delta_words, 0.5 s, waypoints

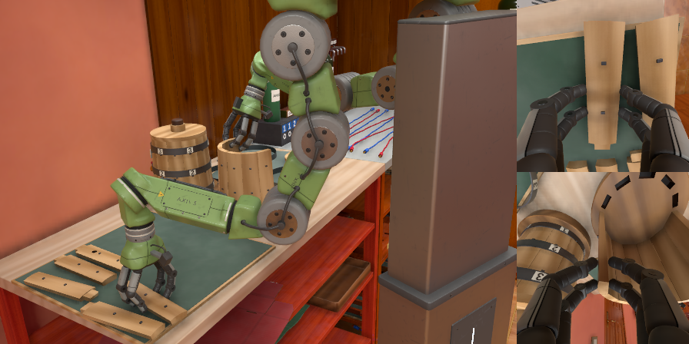R -95 437 1473, -41 88 -25, 56 3 -83, 14, tips 18 -14 146, 18 16 146, -18 16 146, -18 -15 146. L -268 620 944, 0 100 0, -68 0 -73, 43, tips 18 30 147, 18 -29 147, -18 -29 146, -18 30 147. Base. Camera 643, -2 34 94, 100 5 0

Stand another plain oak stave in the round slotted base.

R left 1 up 48 near 21 tipaway 8 ccw 5 tipleft 6 open 17t500491501i500509500m500508501r500491501 L right 1 up 16 away 1 tipaway 0 close 18t500472489i500538484m500538484r500462484 B500500500
